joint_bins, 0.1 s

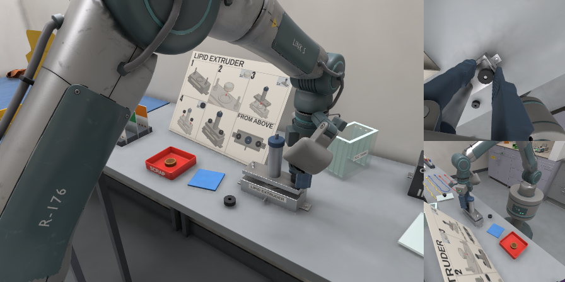R joints 30 34 86 0 61 -136, 556 -301 75, 0 0 -100, -96 -29 0, 36. Torso joints 32. Camera -7 -267 473, 84 26 -47, 28 -96 -4

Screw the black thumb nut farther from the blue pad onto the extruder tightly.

127 129 127 127 128 112 63 128
